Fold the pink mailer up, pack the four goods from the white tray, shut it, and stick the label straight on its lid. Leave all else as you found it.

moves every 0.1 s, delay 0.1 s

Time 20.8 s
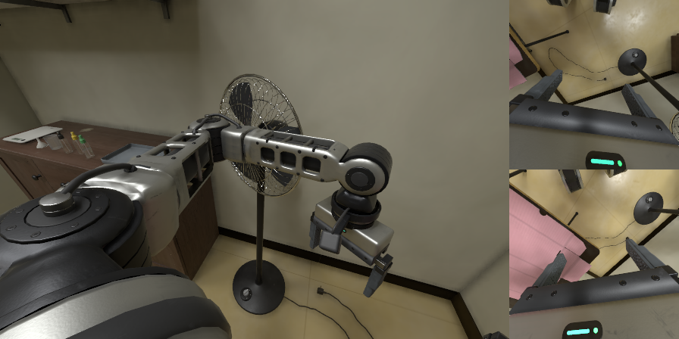C533 R576594255496600506444493582110e613545189 L543594304504600494444507583110e480545344 E551533

B500500421
R500500499500501500500 B500500419
B500500418
B500500418
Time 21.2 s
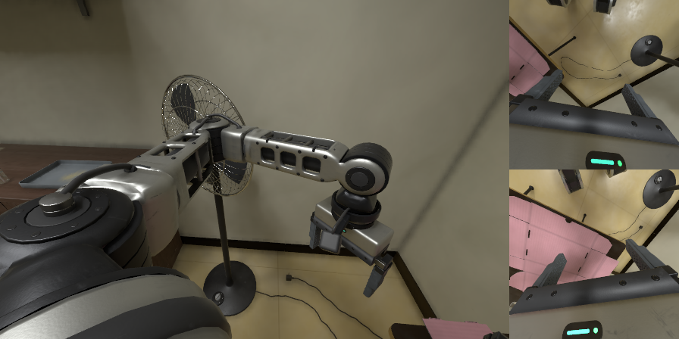C533 R576594255496600506444493583110e613545189 L543594304504600494444507583110e479545344 E551533

B500500420
B500500422
B500500424
B500500428
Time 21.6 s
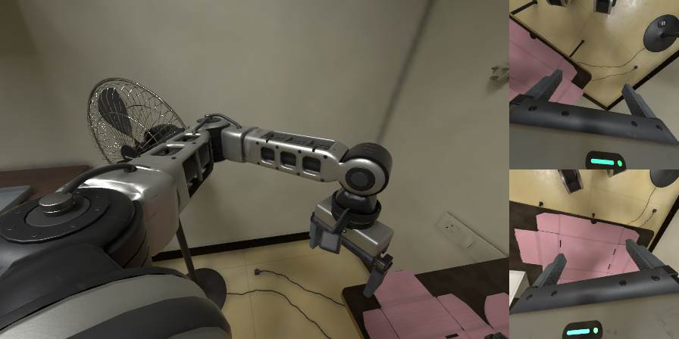C533 R576594255496600506444493583110e613545189 L543594304504600494444507583110e479545344 E551533

B500500433
B500500439
R500500501 B500500445
B500500451
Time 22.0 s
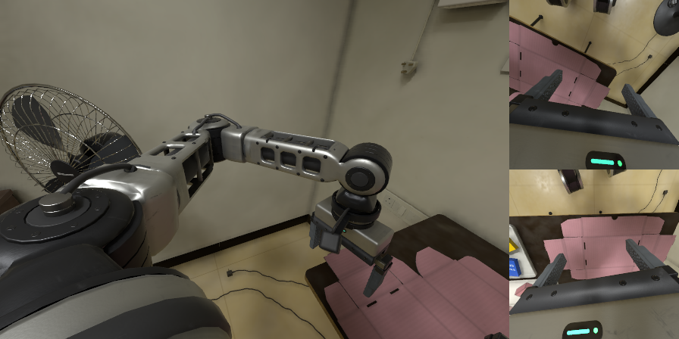C533 R576594255496600506444493583110e613545189 L543594304504600494444507583110e479545345 E551533

B500500458
B500500467
R499500500 B500500475
L499500501 B500500483
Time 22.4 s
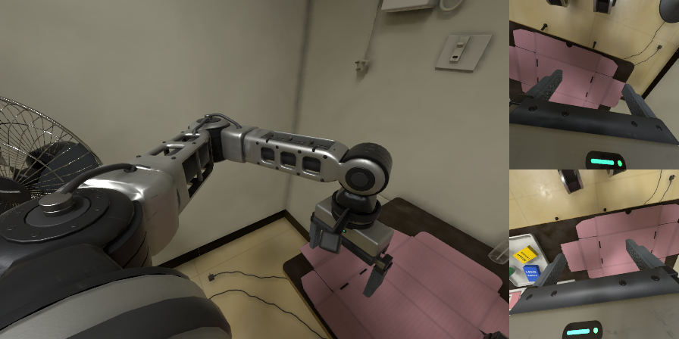C533 R576594256496600506444493583110e613545190 L543594304504600494444507583110e479545345 E551533

R499500501500499499500 B500500492
R500500501
R500500501500500500500
hold
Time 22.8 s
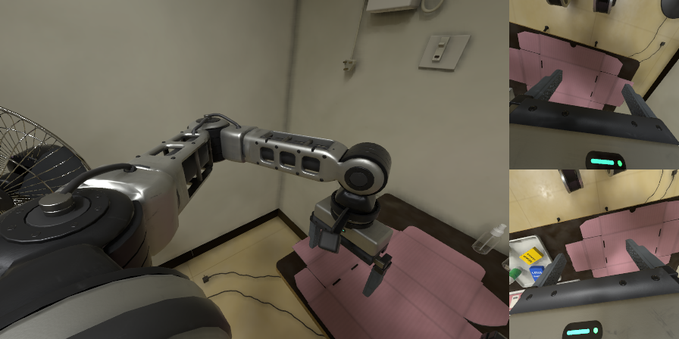C533 R576594256496600506443493582110e613545190 L543594304504600494444507583110e479545345 E551533

hold
E496501
E479506
E451514
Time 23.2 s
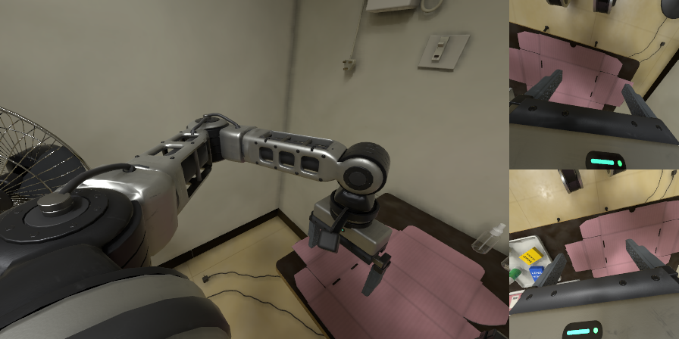C533 R576594257496600506443493582110e614545191 L542594304504600494443507582110e478545344 E550533

E417523
E387531
E366536
E358539
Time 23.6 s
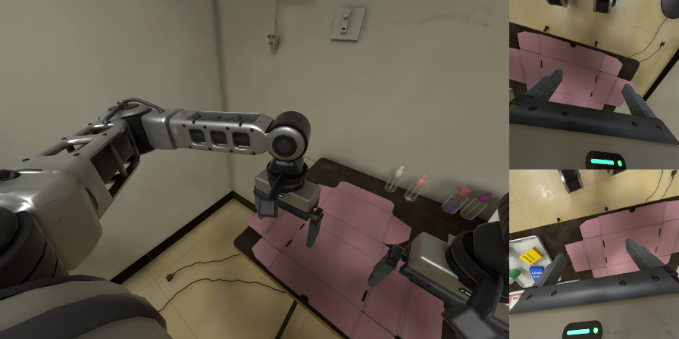C539 R560591281494600504418493556110e619543234 L512591314506600496418507557110e438542329 E529539

E363538
E380533
E408525
E443515
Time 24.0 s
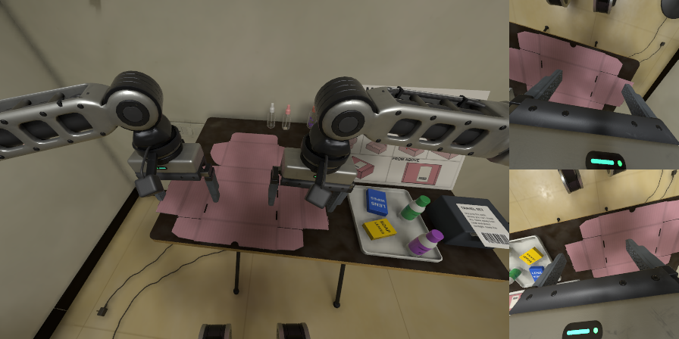C548 R521588306493600500400493502110e597540298 L463588307507600500400507503110e393539279 E496548

hold
hold
hold
hold
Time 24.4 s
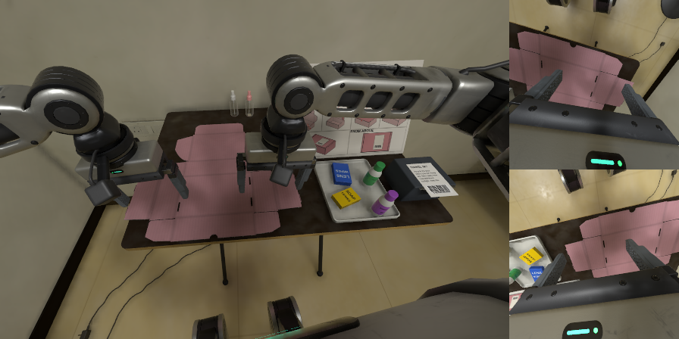C550 R510587308493600499401493488110e586539311 L452587301507600501401507488110e387538263 E488550

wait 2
R505523502500500500460 L483521501500501500460
R510545503500501500460 L467542503500501500460
R511554503500502500460 L462551503500501500460
R510554503500502500476 L465552502500501500480
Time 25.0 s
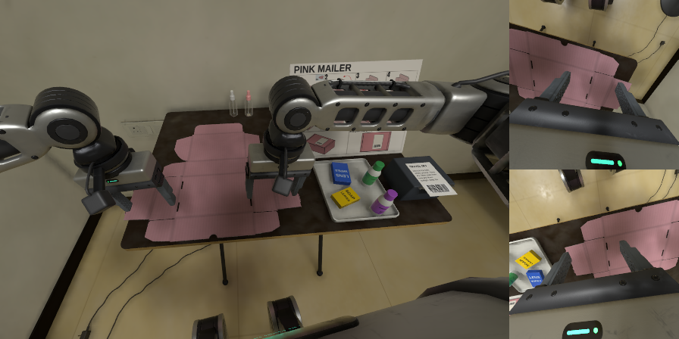C550 R512597309493600499401493489074e588543309 L445596302507600501401507489069e384541257 E488550

R508554502 L473556502500501500500
R505552502501501500500e501519493 L482557501500501500500
R501542501 L493546500
R498530500 L500531500
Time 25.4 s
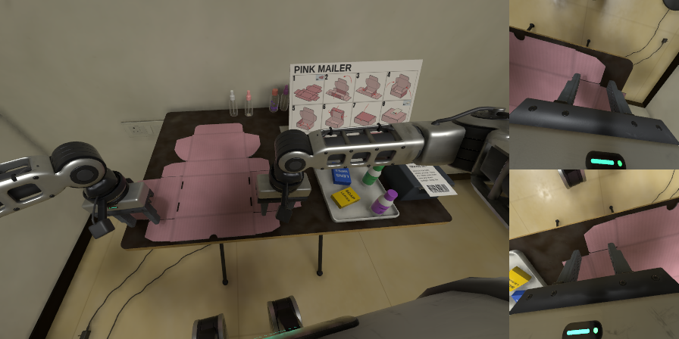C550 R516620310493600499401493491050e590553305 L433620302507600500401507491049e382549250 E488550

R496518499 L504517501e504505505
R493509499 L506508501
R490503499 L510504502
R486502499 L515503502
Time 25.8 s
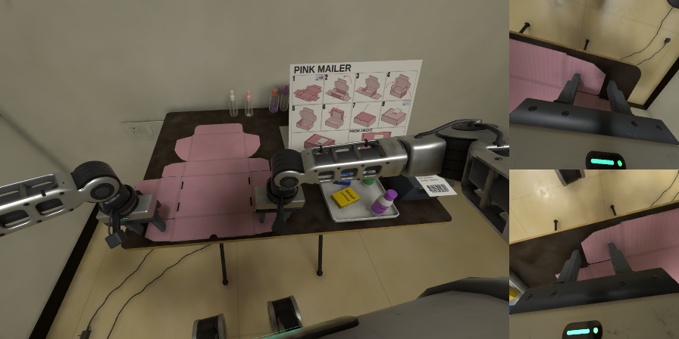C550 R515629310494600500401494491051e588558305 L433629303506600500401506490050e383552252 E488550

R488498499 L514498501
R494493500 L509493500500501498500
R494487500500500501500 L508487501500501499500
R492483499500500499500 L509484501500501502500
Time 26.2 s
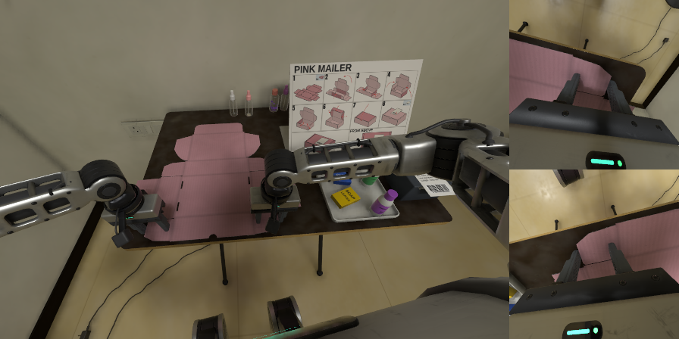C550 R512628310496600500400496491051e585558306 L436628303505600500401505490051e385552253 E488550

R489483498500500496500 L511484501500501504500
R489486498500499495500 L511486501500500504500
R498492499500499502500 L503492500500500498500
R508501500499500510500 L493501499501501491500
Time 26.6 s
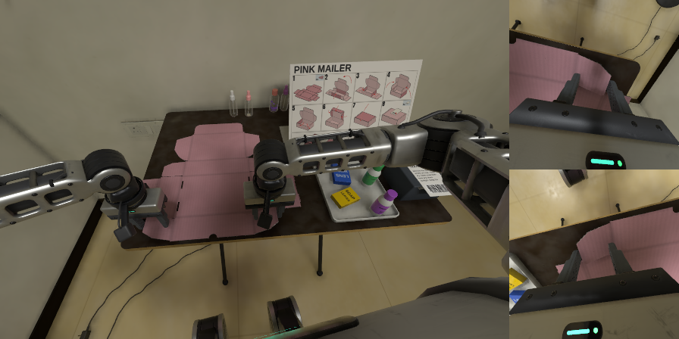C550 R511622310504600500400504491051e580556309 L437621303497600500400497491051e386551257 E488550

R513513501499500513500 L488513498501500488500
R512520501499500511500 L488521499501500488500
R507515500499500507500 L493515500501500492500
L497505500
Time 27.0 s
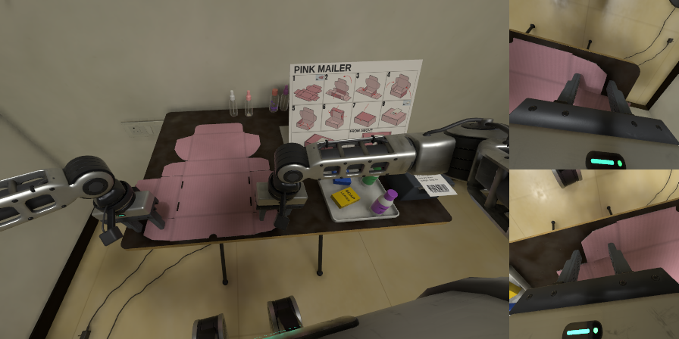C550 R515626310489599499401489491050e591557303 L434626303512599501401512491049e382551250 E488550

R500500500
hold
R499500500 L501500500500500501500
R492501500501500497500e487499508 L507501501500500503500
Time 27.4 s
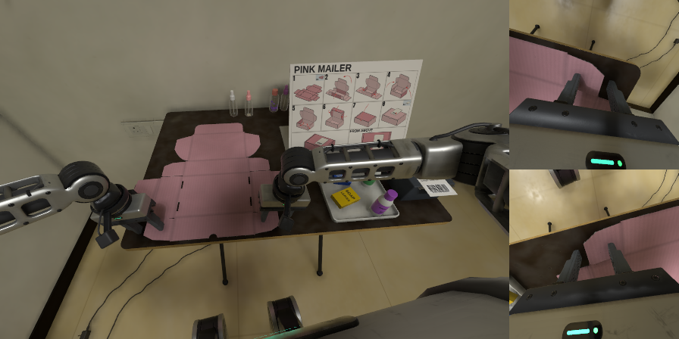C550 R515627310486599499401486491050e593557302 L433627303514599501401514491049e382552248 E488550

R486500500501500494500 L513500503499500505500
R485490500500500495500 L513490503499500505500
R488480499 L512479502500500503500
R485476498500500502500 L516477501500501498500
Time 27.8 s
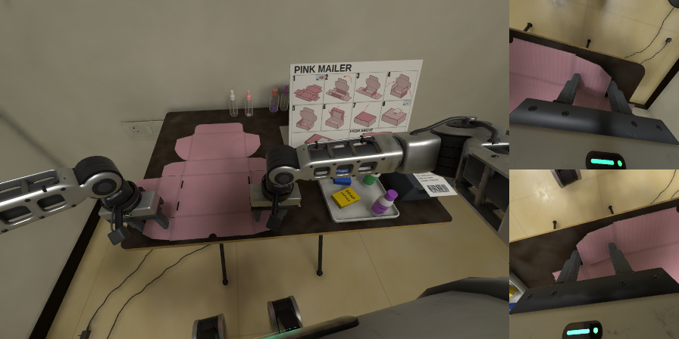C550 R511625310494600499401494492052e586557306 L436625303506600500401506491051e384552252 E488550

R482480498500500506500 L518481501500501494500e500494504
R479483497499499512500 L521483501501500488500e497494498
R478483497498499517500 L523483502502500483500
R477485498498500519500 L524485502502500481500
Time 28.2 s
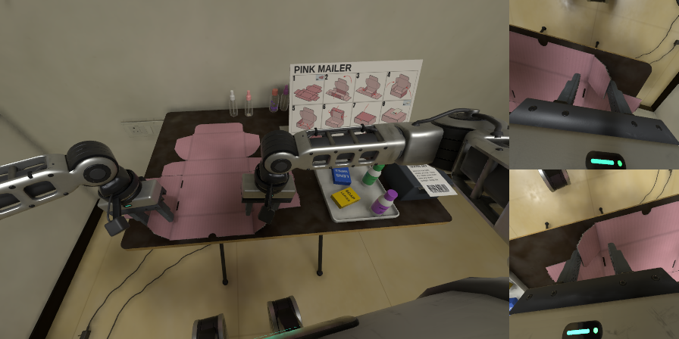C550 R504616309483599499402483491050e585555307 L444616304517599501402517491050e384549254 E488550

R475489498498500520492 L525489502502500480492
R476496498498500519500 L524496502502500481500
R478502498499500518490 L522503502501500483490
R480510499500500511500 L520510502501500489500
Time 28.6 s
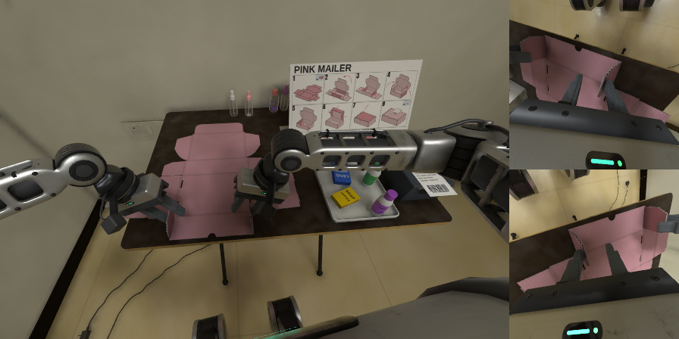C550 R494613308456590496410456492032e589557304 L454613305544590504411544492031e382551250 E488550

R482516499500500504500 L518516502
R484520498 L516520501500500499500
R487522498e486510502 L513522501
R491521499 L508521501
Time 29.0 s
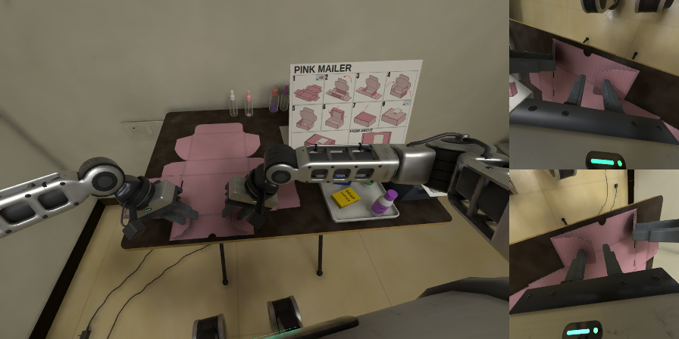C550 R486620308450587496414450492032e586563303 L462620306550586504414550493031e385556252 E488550

R495517500 L504518500
R498510500 L502510500
R501504500500500499500 L500504499500500501500
R510488501500500494500 L490488499499500506500
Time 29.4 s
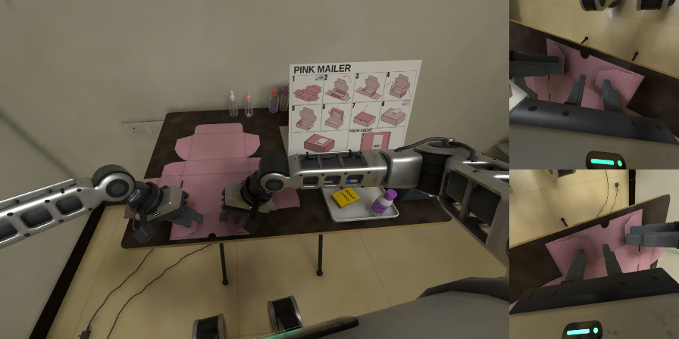C550 R484624308450587496414450492031e583566304 L463624306549587505414550493031e387559253 E488550

R522469502500500489505 L479469498498500511505e491476502
R530457503501500486500 L471458498499500514500
R532461502501500485500 L469462496499500514500
R521477502501500490500 L479477498499500509500
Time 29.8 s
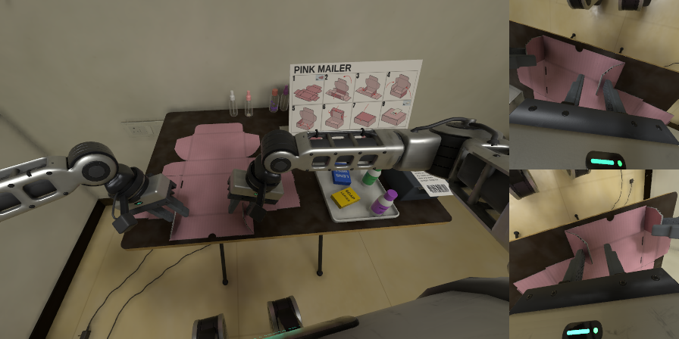C550 R494611308465594497407465492036e585558306 L454611305534594503407535492036e384551253 E488550

hold
R501499500 L499499500
hold
hold
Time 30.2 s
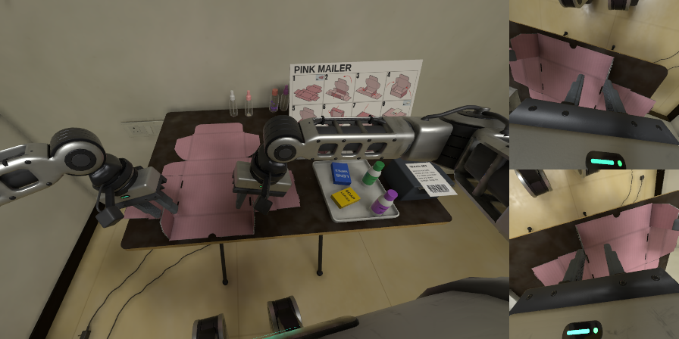C550 R498608309471596498405471492036e586554307 L450607304530595503405530492036e383548253 E488550

hold
hold
R517498516500500497514 L480498513500500504514
R534498531500500494500 L461498525499500507500
R541504537501500493500 L455504529499500507500
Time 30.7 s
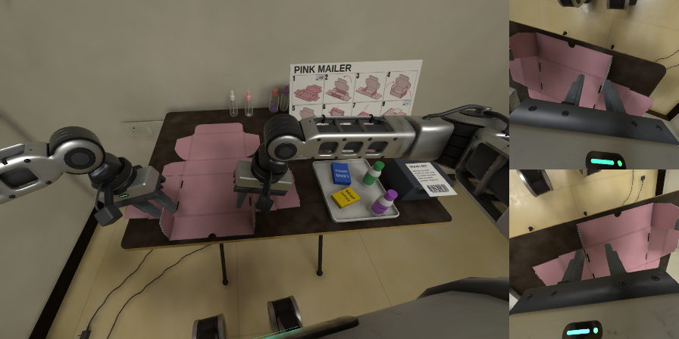C550 R500607311473596498404473491051e587553307 L447607307527596503404527492038e383547253 E488550

R540512535501500492500e516491494 L455513527499500507500
R539520532501500492500e513495494 L456521525500500508500
R538526530501500492500e508500495 L458526523500500508500
R537529529501500492500 L459529522499500508500
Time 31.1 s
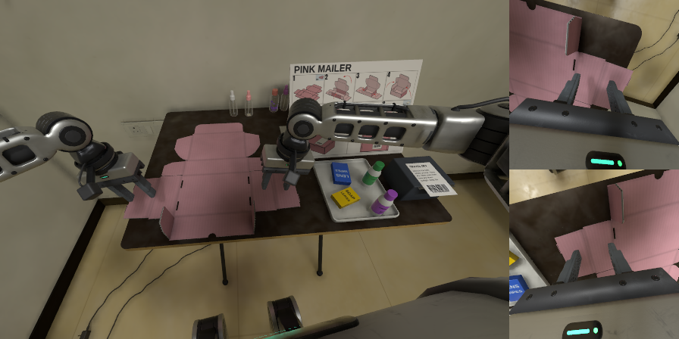C550 R518612326483599499402483491050e595549304 L427612318517599501402517491050e384547255 E488550

R534529526501500493500 L462529521500500507500
R520528516 L478528513500500505500
R505526505 L495525504
R496518500500500499500 L504517501e504504503
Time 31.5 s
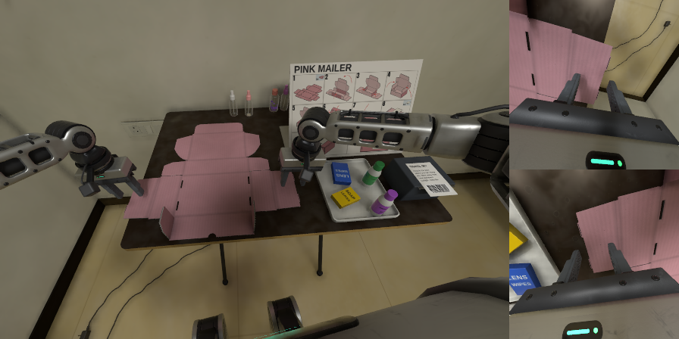C550 R531624337492600499401492491050e596551302 L412624326508600500401507491050e388550260 E488550

R493509500 L506509500
R489503499 L508503501
R485502499 L509501501
R487498499500500502500 L506497501
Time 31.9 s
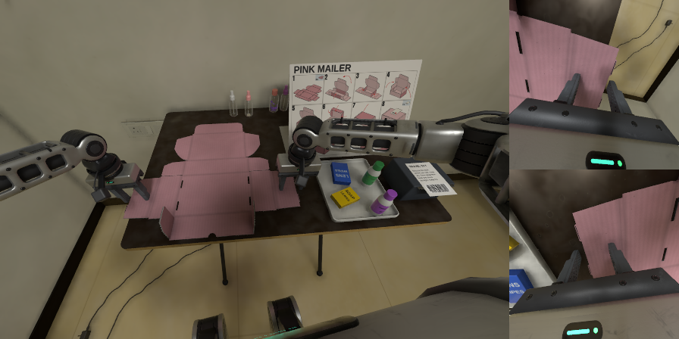C550 R530629337495600500401495491051e593554304 L415629327507600500401507491050e389552262 E488550

R493493499 L506492500
R494487499500500501500 L508488501500501501500
R492484499500500498500 L509486501500501503500
R489484498501499496500 L511485501500500505500
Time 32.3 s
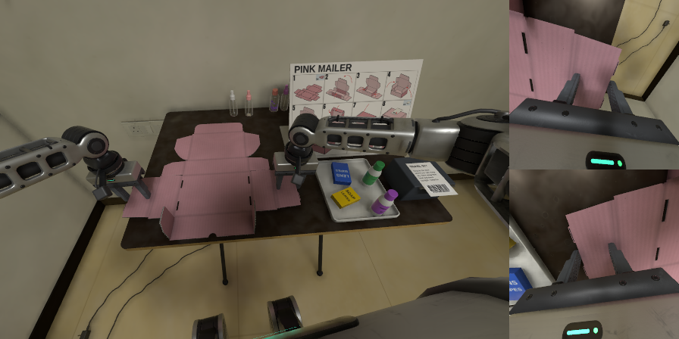C550 R528626337496600500400496492051e592553304 L416626327504600500400504491051e389551262 E488550

R487485498501499494500 L513486502500500506500
R486487498501500491500e476492514 L514488502499501509500
R487490498501500491500 L512492501499501509500
R498496499500499502500 L502497500500500498500
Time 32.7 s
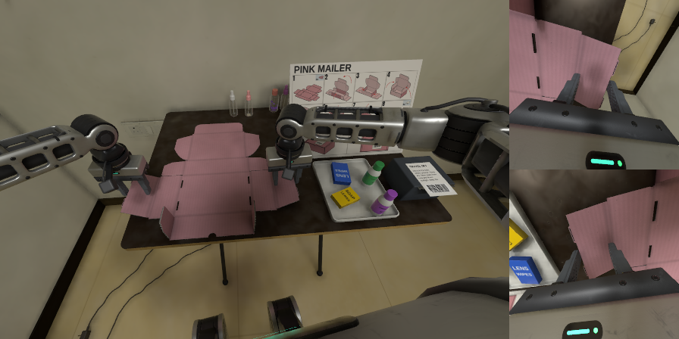C550 R525620337509600501401509492052e585550309 L418620327491600499401491491051e391548266 E488550

R511504500498499514500 L490504499501500486500
R517517501498500519500 L484517499502500481500
R516526501499500518500 L484527499502500482500
R510520501499500511500 L489521499501500489500
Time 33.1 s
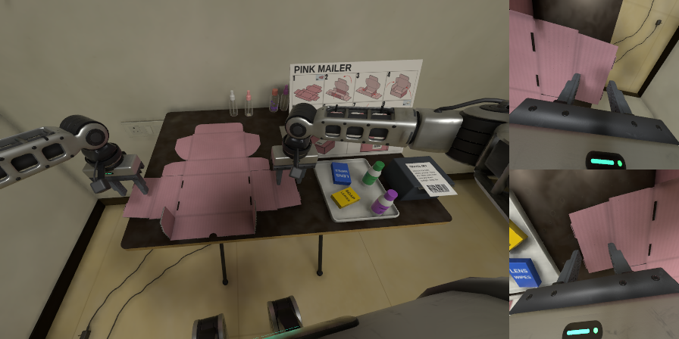C550 R529622337496600500400496491050e593551305 L415622327504600500400504491050e388549262 E488550

R503507501500500504500 L496507500501500496500
hold
R500500500
R499501500500500499500 L501501500500500501500
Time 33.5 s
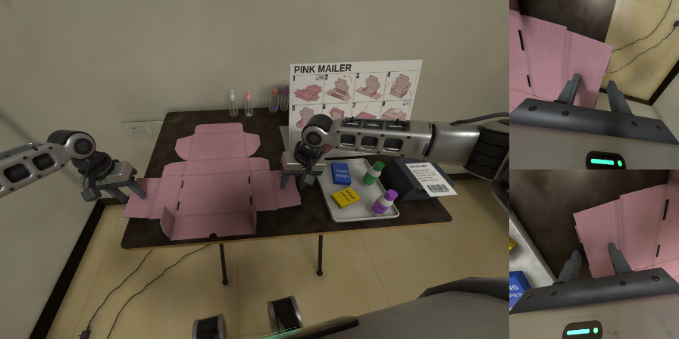C550 R531627337486599499401486491050e597553301 L413627327514599501401514492050e388552259 E488550

R493502500500500493500 L507502501499500508500
R486501500501500486500 L514501503498500515500
R485490500502500483500 L515491503499500517500e511491520
R486478499502500483500 L513480502499500516500
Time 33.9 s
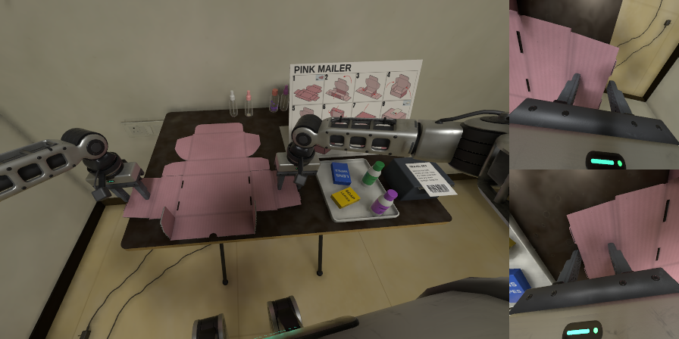C550 R528628337497600499400497491051e591554305 L415628327503600500400503491050e390552262 E488550

R482477498501500485500 L518479502499501515500
R481483498501500486492 L520484502498501514493
R480487498501499488500 L521488502499501511500
R477490497501499492493e467494510 L525491502500501507492
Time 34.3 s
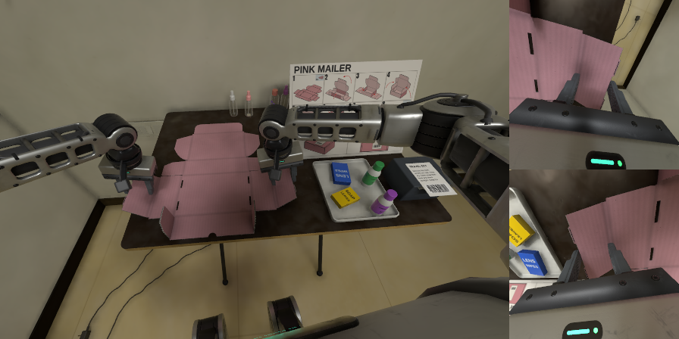C550 R524619337523597502403523492045e577550312 L419619328476597498403476491045e395547271 E488550

R475494497 L525495502
R476497497499500501500 L525497502
R484498498 L517498501
R494499499500500502500 L507499500499500498500
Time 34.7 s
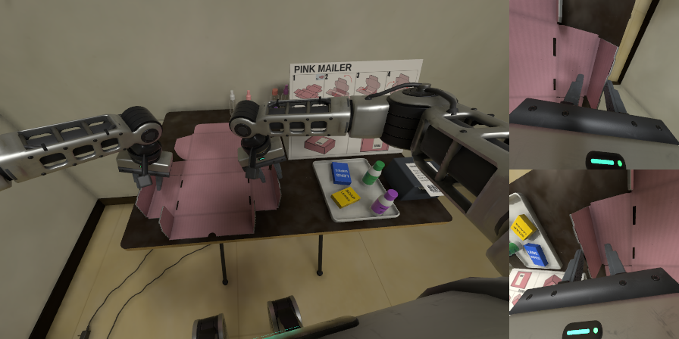C550 R514615336531595503405531492038e565548315 L429615329469595498405469492038e401546276 E488550

hold
hold
R489506499499500508496 L509505501501500492496
R479512499498500516494 L518510502502500485494
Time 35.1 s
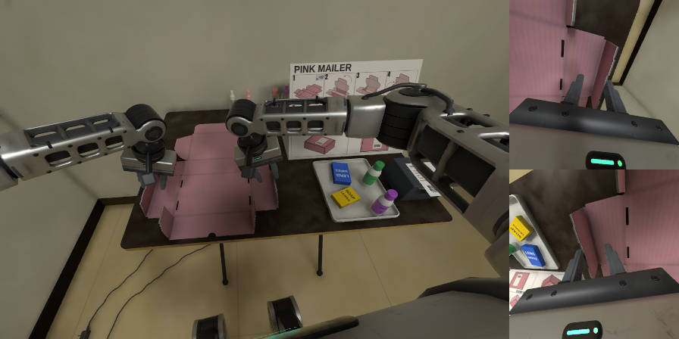C550 R512615336529596503405530492038e564549315 L431615329471596497405471492038e402547277 E488550

R478515499498500519500 L520514503502500482500
R482517499498500519500 L517517502501500481500
R487522499499500518500 L512522502501500481500e493512488
R491525500499500517500 L509525501502500483500
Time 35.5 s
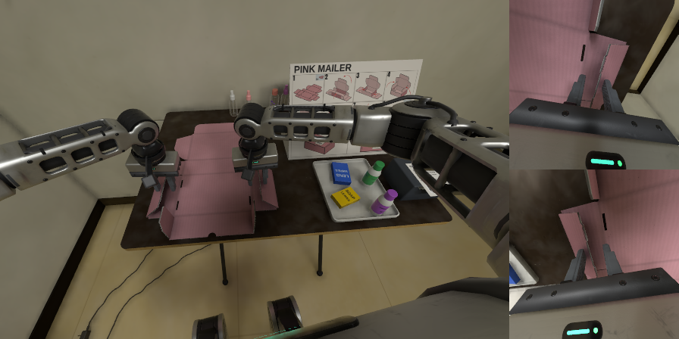C550 R504620335504600500400504492032e569554313 L439620330495600499400495492032e399551273 E488550

R496517500499500511500 L504517501502500489500
R500505500 L501505500
R503491500500500502500 L497491499500500498500
R507480501 L493479499
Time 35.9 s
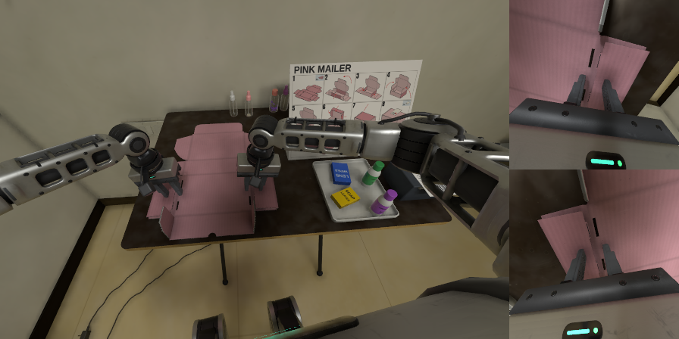C550 R501627335488599499401488492032e574558310 L441627330512599502401513492032e397555270 E488550

R509473501500500502500 L491472499500500498500
R510470501500500502504e515484501 L490470500500500498504
R519466502 L481467499
R527464507499500500516 L473464502500500500514
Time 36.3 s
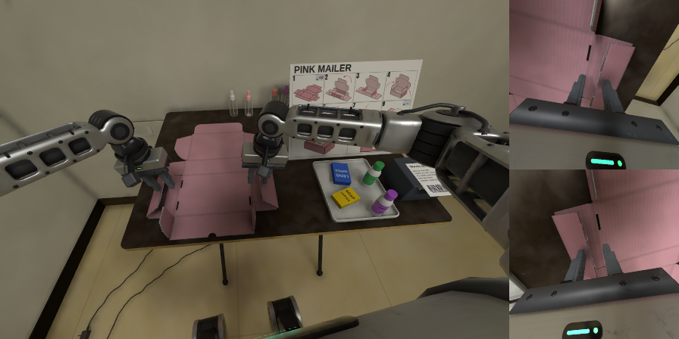C550 R505616335485599499402485492034e580553310 L438616329515599502402515492036e393551267 E488550

R519473528499500499500 L477473524500500501500
R505487549500500497500 L486486549499500503500e528489534
R498501553500500496500 L493501553499500503500
R497510546500500497500 L495510546500500503500
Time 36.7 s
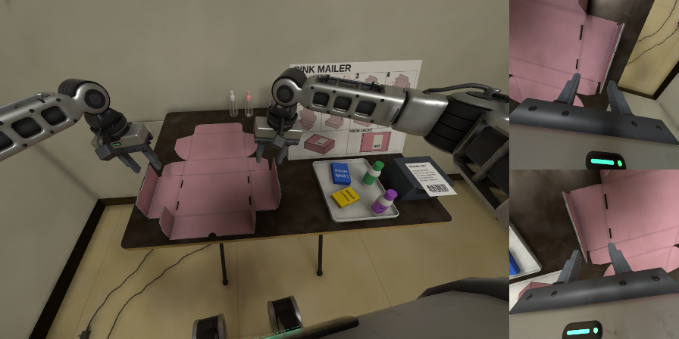C550 R512605347486599499401486492050e582547311 L429605340514599501401514492050e396545272 E488550

R498522533501500497500 L497522534500500504500
R498543516501500496500 L500542516500500505500
R498554501501500496500e482519498 L502554502
R497545497 L503546498501500502500
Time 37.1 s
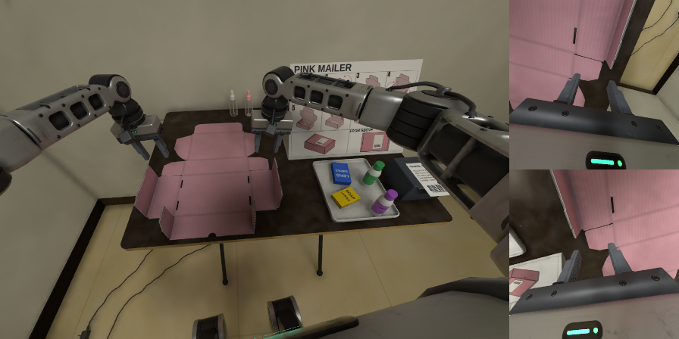C550 R511615361491600499401491492050e569550314 L427614354509600500401509491050e412548283 E488550

R496529499 L505529500
R495516499 L506516501
R493507499 L506508500
R489503499 L511504501
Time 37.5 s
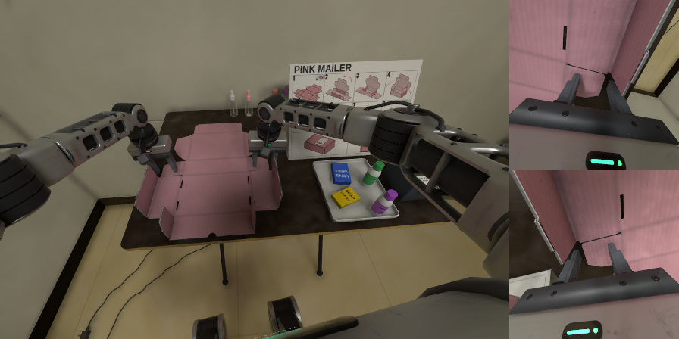C550 R510629360493600499401493492050e564556313 L429628353507600500401507491050e418554284 E488550

R486502498 L514502501
R490497498 L512497501
R494491499 L507491500500500499500
R493486499500499499500 L508486501500501501500
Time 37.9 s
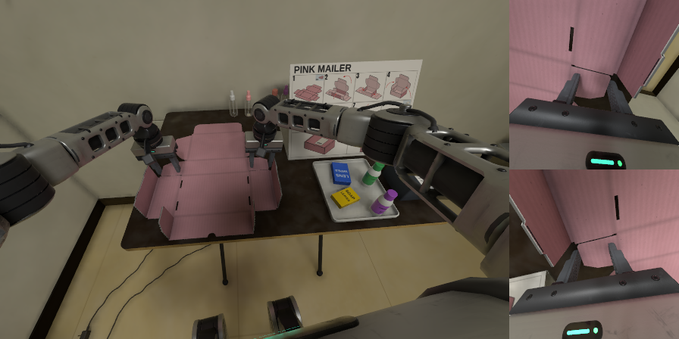C550 R507628360495600500400495492051e562556313 L431628353505600500401505491051e418554284 E488550

R491484498500499497500 L510485501500501503500
R489485498501500495500 L512486501499500505500
R491488499500500496500 L509488501499500503500
R501495499499499504500 L500495500500501496500e494494498
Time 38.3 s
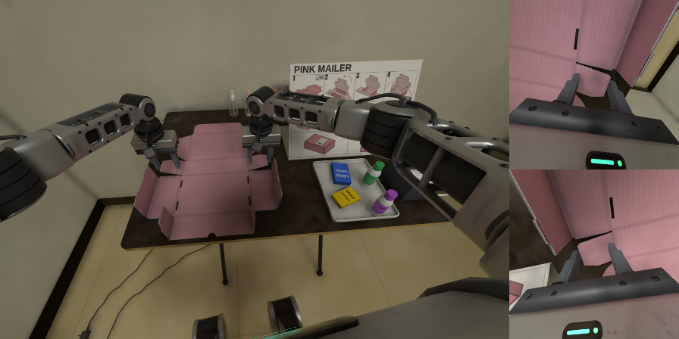C550 R506622360501600500400501492051e560553314 L432622354499600500400499491051e418551285 E488550

R510505500499500510500 L491505499501501490500
R514517501499500512500 L487516499501500488500
R511520501499500510500 L489521498501500489500
R505513500500500506500 L494513499
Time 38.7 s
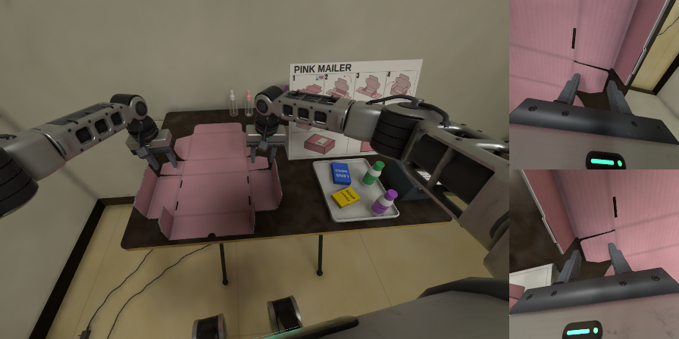C550 R509624360491600499401491491050e566555313 L429624354509600501401509492050e415552284 E488550

R501503500 L498503500
hold
hold
R492501500500500497500 L507501501500499503500
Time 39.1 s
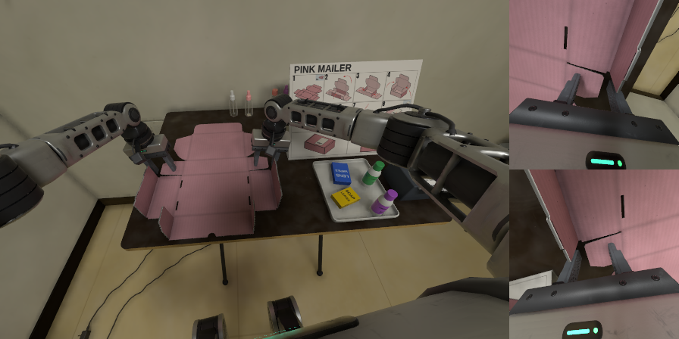C550 R510627360486599499401486491050e569557312 L428627353514599501401514492050e416554283 E488550

R484500499500500494500 L513500501500499505500
R484490498500500495500e482491506 L513490501499500505500
R488479499 L511480501
R485476498 L516477501500501499500
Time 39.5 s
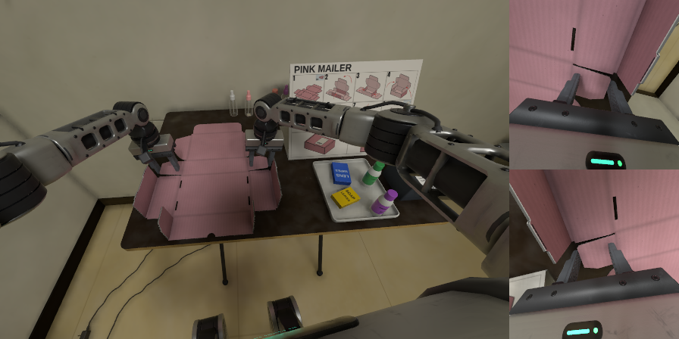C550 R507626360493600499401493492051e563555313 L431626353507600501401507491051e417553284 E488550

R482480497500499505500 L518480501501501495500
R479483497499499512500 L521483501501500488500
R478484497498500517500 L523484502501500482500
R477486498498500519500 L524486502501500481500
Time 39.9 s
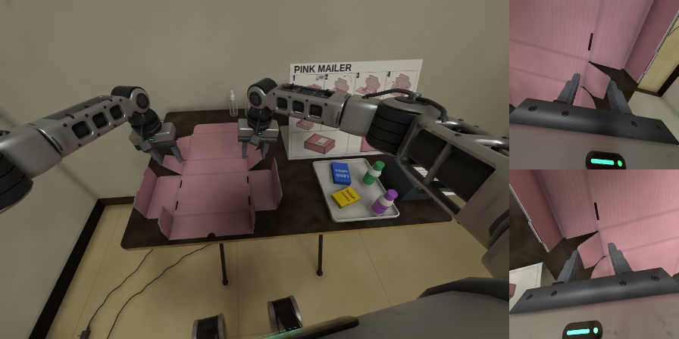C550 R500616359486599499401486491050e563552314 L437617354514599502401514491050e414550284 E488550

R475489498498500519492 L525489502502500481492
R476496498498500519500 L524495502502500481500
R478502499499500518490 L521502502502500482490
R481510499499500511500 L521511502501500489500
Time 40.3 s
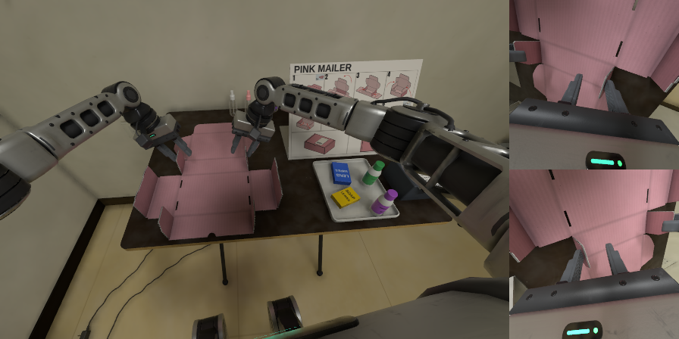C550 R490612358459591496409459492042e566556313 L448612355541591504409541492042e413553282 E488550

R482516498 L519517501
R483521498 L516521501
R487522499 L512522501
R492521499 L509521501
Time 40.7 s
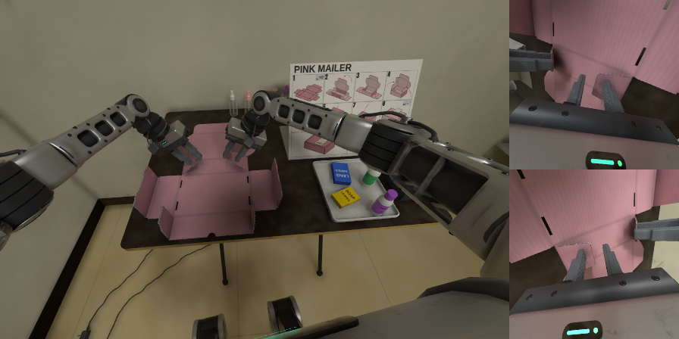C550 R482618358450587495414450492032e561561311 L456618356550587504414550493032e418558283 E488550

R496518499e492504498 L505517501
R498511500 L502510500
R500504500500500499500 L500505500
R510488501500500494500 L490488499499501505500e487489500
